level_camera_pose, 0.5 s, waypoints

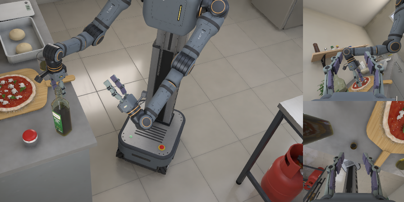R -310 1211 1077, 0 100 -1, -70 1 71, 55. L -64 1059 1014, -67 -55 50, 30 43 85, 65. Camera 1337, 8 75 65, 99 -10 0
R422803519500600499430501571055 L484765503433445550530543585065

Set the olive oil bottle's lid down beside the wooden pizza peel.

done
